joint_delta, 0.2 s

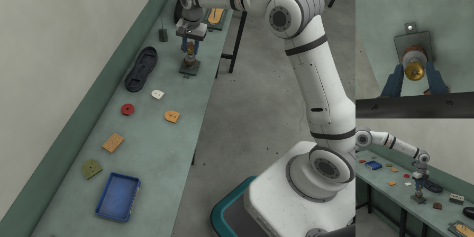R joints 0 40 74 0 67 -122, 700 1 100, 0 0 -100, 85 53 0, 36. Torso joints 444. Camera 105 509 736, 46 -33 -82, -60 -80 -1

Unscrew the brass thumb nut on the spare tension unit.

R500501499500501800500
